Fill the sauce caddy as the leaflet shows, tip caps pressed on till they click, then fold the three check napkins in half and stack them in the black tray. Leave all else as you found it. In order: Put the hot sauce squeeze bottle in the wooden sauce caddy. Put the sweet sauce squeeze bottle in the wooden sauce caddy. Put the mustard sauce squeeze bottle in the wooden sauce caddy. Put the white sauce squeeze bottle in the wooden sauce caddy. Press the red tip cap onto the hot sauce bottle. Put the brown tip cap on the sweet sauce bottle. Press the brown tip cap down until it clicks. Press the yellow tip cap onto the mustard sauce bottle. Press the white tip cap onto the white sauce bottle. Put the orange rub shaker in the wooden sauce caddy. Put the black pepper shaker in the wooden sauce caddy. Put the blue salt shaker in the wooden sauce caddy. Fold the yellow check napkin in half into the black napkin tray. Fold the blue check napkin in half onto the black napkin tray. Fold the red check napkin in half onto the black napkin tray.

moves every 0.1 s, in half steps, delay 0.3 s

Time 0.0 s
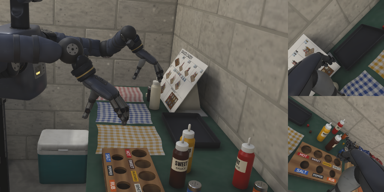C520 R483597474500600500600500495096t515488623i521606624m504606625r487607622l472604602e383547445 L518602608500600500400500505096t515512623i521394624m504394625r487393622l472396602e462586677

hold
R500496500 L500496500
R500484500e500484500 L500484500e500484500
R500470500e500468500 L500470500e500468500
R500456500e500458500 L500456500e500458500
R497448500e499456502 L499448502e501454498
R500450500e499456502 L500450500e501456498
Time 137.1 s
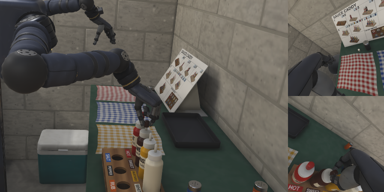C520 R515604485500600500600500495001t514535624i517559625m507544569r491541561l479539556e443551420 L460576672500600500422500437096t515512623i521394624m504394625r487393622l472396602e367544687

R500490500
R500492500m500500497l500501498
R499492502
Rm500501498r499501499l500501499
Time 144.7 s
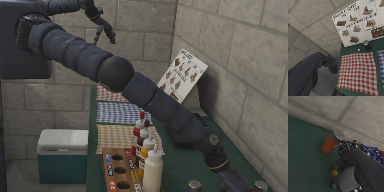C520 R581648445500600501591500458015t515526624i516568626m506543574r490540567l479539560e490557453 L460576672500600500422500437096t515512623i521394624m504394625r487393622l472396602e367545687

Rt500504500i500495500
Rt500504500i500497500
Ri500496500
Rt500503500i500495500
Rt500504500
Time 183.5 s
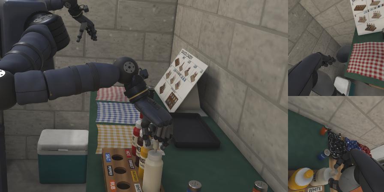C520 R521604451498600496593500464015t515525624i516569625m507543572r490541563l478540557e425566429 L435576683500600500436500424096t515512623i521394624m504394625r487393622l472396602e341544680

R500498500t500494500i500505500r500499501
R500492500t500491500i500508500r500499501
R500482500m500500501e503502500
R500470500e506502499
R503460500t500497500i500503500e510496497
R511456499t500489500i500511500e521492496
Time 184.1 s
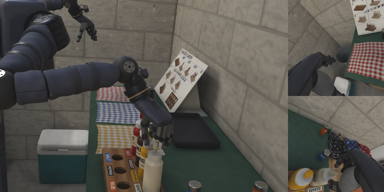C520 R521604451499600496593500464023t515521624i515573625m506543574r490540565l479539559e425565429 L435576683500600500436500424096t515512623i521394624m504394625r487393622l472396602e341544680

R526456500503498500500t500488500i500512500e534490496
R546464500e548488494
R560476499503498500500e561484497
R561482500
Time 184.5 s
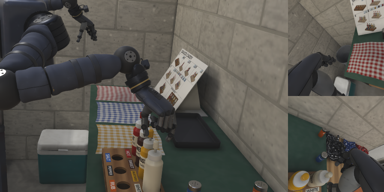C520 R522596451499600496593500464033t515514624i515580625m506543574r490540566l479539559e427565428 L435576683500600500436500424096t515512623i521394624m504394625r487393622l472396602e341544680

R553486501502498497500
R540490501
R527492501501500498500
R514494501
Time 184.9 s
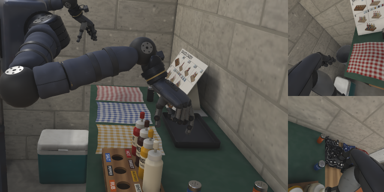C520 R533590451499600499594501465047t515504624i515589625m506543574r490540566l479539559e439562428 L435576683500600500436500424096t515512623i521394624m504394625r487393622l472396602e341544680

R506498499
hold
hold
hold
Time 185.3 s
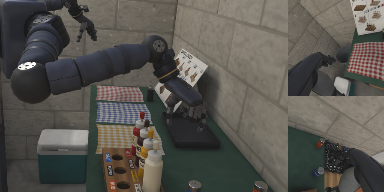C520 R539588451500600500594500466047t515504624i515589625m506543574r490540566l479539559e444559428 L435576683500600500436500424096t515512623i521394624m504394625r487393622l472396602e341544680

Rt500498501i500503501m500500504r500500501
Rt500493501i502508501m499503521r500497512l501498506
Rt500488500i504510500m498525542r498512541l501500526
Rt500487498i505512498m499549543r497547553l497523545
Rt500491498i502509498m499557526r497564539l491558538
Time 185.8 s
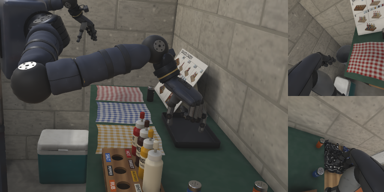C520 R540588451500600500594500466049t515503625i515592626m506543578r490540567l479539559e444559428 L435576683500600500436500424096t515512623i521394624m504394625r487393622l472396602e341544680

Ri502505499r499552513l492561515
Rm500518500r501521500l497537497
Rr500509498l500514494
Rr500505499l500506497
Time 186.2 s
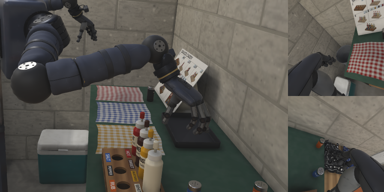C520 R540588451500600500594500466096t515489623i520606624m504596626r487591624l473578610e444559428 L435576683500600500436500424096t515512623i521394624m504394625r487393622l472396602e341544680

Rl500504498
hold
hold
hold
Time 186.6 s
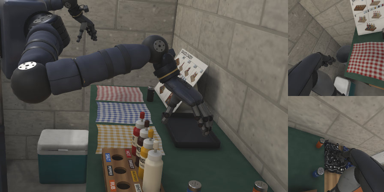C520 R540588451500600500594500466096t515488623i521606624m504606625r487606622l472603603e444559428 L435576683500600500436500424096t515512623i521394624m504394625r487393622l472396602e341544680

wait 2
Rt500503501i500497501m500499500r500499500l500499500
R507502501t500514501i500488501m500491500r500491500l500493504
R517506501t500516501i500486501m500488500r500488500l500490505
R530510501t500513500i500489500m500488500r500488500l500489505e523496503
R540512501t500509500i500490500m500488500r500488500l501490503e532494505
R552514502t500506500i500496500m500494500r500495500l501496501e541488507
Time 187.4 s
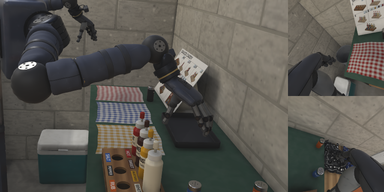C520 R540588451500600500594500466094t515493624i521600626m504603625r487604622l472601604e445559428 L435576683500600500436500424096t515512623i521394624m504394625r487393622l472396602e341544680

R559518503i500496500m500495500r500495500l500497500
R567520502t500504500i500499500m500499500r500496500
R570524502t500512500i500495500m500497500
R574524503t500503500i500499500m500499500
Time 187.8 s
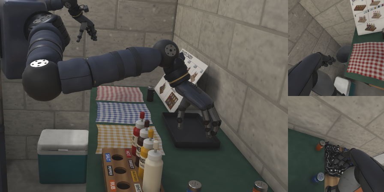C520 R548591451500600500594500466064t515508624i521586626m504588625r487589622l473588609e452557429 L435576683500600500436500424096t515512623i521394624m504394625r487393622l472396602e341544680

R574522503t500496500m500498500
R574522503t500493500
R572522503
R573522504
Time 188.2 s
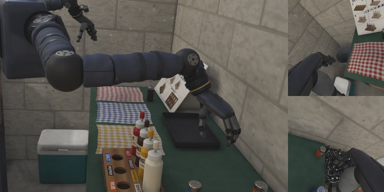C520 R563596452499600500594500466053t515516624i521583626m504586625r487585622l472587609e464551432 L435576683500600500436500424096t515512623i521394624m504394625r487393622l472396602e341544680

R574524503
R570526502
R566530501
R557540499e559492557
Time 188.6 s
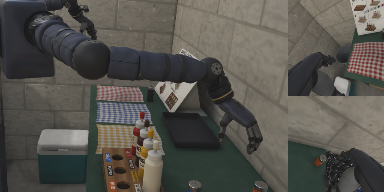C520 R579600453499600500594500466060t515510624i521584626m504585625r487585622l472587609e478544439 L435576683500600500436500424096t515512623i521394624m504394625r487393622l472396602e341544680

R547548496
R535552494
R525554494
R518546494
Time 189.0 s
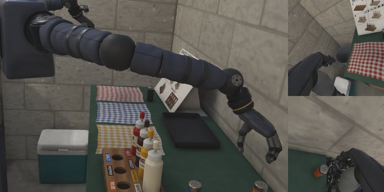C520 R593607453499600500594501466060t515509624i521584626m504585625r487585622l472587609e492542451 L435577683500600500436500424096t515512623i521394624m504394625r487393622l472396602e341544680

R514538496
R510528497
R507518498
hold
